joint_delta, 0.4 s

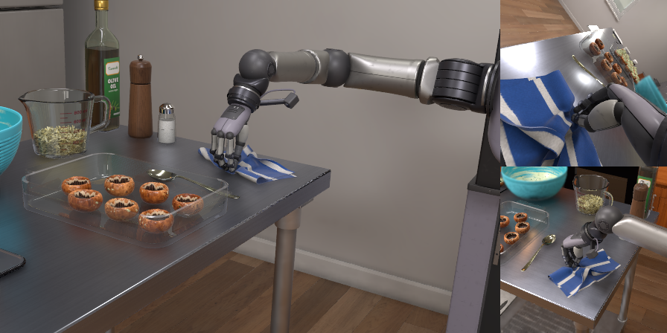R joints 111 88 75 87 -89 -59 -1, 493 -465 943, 0 0 -100, 100 -2 0, 0, tips 13 32 104, 18 44 105, 3 42 105, -11 38 102. Torso joints 711. Camera 1538 162 1328, -83 -47 -30, -50 86 5

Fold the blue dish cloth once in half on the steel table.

R495474493467513510490500t500500500i500501501m500501500r500500500
